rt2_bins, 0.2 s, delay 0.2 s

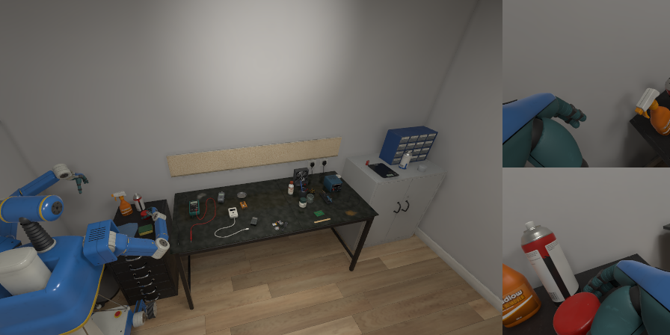R 650 -273 37, 31 84 -45, 94 -35 0, 78, tips 16 0 125, 21 94 125, 4 93 126. L 611 33 402, 0 0 -100, -100 0 0, 96, tips 15 12 123, 21 -106 124, 4 -106 125. Base. Camera -873 -755 1328, 82 -22 -53, -26 -97 0

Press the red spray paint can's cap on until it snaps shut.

0 127 127 134 103 136 128 47 128 128 128 128 128 128 128 128 128 128 128 128 128 128 128 0 128 128 128 128 128 128 128 128 128 128 128 128
